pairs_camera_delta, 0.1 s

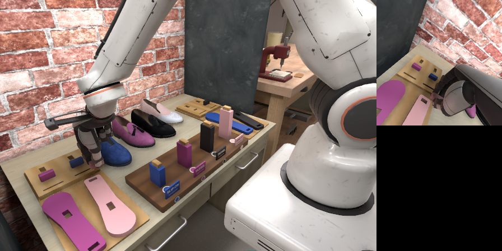R -285 105 683, 1 88 48, -65 -35 67, 9, tips 21 51 176, 34 81 178, 9 82 178, -15 60 79, -31 59 72. Base. Camera 495, 0 -88 -48

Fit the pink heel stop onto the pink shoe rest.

position x=-10 y=+21 z=-16 rotation rx=-0.3 ry=-0.2 rz=+0.4 grip=-9 thumb thumb_x=+3 thumb_y=+28 thumb_z=-11 index index_x=-3 index_y=-17 index_z=-7 middle middle_x=-1 middle_y=-14 middle_z=-7 ring ring_x=+0 ring_y=+0 ring_z=+0 little little_x=+1 little_y=-1 little_z=+0 | base forward=+0 left=+0 turn_left=+0.0
